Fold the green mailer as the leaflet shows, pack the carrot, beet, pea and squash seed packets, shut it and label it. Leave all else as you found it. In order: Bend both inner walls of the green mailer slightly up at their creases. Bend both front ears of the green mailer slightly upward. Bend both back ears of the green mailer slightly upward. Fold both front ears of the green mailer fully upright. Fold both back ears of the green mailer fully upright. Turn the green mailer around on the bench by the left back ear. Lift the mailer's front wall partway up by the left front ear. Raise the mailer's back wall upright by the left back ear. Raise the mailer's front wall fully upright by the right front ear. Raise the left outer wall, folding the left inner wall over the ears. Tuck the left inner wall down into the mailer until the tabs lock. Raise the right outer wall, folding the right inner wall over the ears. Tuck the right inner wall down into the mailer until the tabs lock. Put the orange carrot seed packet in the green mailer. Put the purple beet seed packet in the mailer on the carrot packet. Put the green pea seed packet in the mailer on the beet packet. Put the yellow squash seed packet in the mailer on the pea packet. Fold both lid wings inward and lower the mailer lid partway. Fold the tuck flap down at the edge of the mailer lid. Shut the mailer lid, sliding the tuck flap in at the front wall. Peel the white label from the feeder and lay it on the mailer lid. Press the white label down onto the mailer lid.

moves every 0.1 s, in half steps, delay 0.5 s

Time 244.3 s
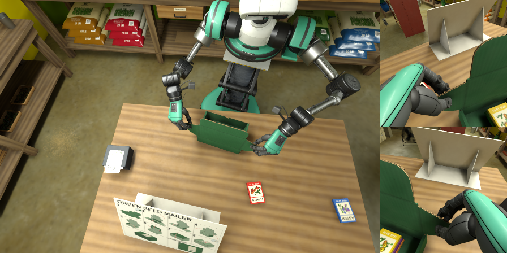C566 R493704346547587483466500406003t515536624i524554626m506555625r490540566l479539560e483718441 L566703319453587517534500594001t515462625i524447626m506446626r490460566l479461560e665684380

Rt502524489i496486494 Lt503475489i496513494r500500497l501499497
Rt502525489i496486494m499489494r500500497l501501497 Lm499511494
Rr500500497 Lr500500497
Rl500500498 Lr500500497l500500498
Rr500500497l500500498
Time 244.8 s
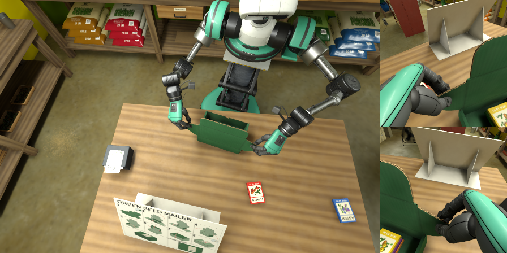C566 R493704346547587483466500406000t516538624i524551626m506552625r490540565l479539559e483718441 L566703319453587517534500594000t515460624i525448626m506448625r490460564l479461557e665684380

Lr500499497l500500498
Rt503525489m499490495r500501497l500501498
hold
R500498503l500501498 L502498501r499499499l500499499
R500496503
